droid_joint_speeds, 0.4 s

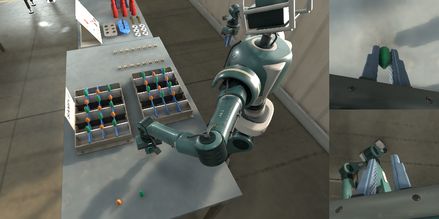R joints 117 97 -105 138 -83 101 64, 268 -358 171, 0 0 -100, -38 -93 0, 24. L joints 51 102 -76 112 -92 64 -29, 288 501 30, 1 0 -100, 65 76 0, 17. Torso joints 410. Base. Camera -28 860 898, 35 -54 -76, -84 -54 0

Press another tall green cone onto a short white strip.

[0.00, -0.01, 0.00, 0.00, 0.00, 0.00, 0.00, 0.79, 0.11, 0.02, 0.38, 0.38, 0.09, 0.45, 0.36, 1.00, 0.000, 0.000, 0.000, 0.000]
